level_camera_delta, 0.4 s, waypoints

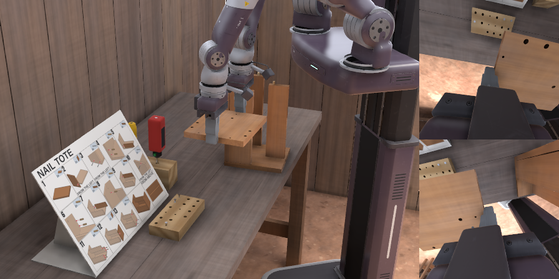R 90 635 1562, 1 100 3, 38 -3 93, 0. L 6 632 1367, -2 100 -2, 37 3 93, 0. Base. Camera 1663, 0 42 91, 100 0 0

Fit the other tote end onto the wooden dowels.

R494497491497500502501 L504501506502500498500 B487503500
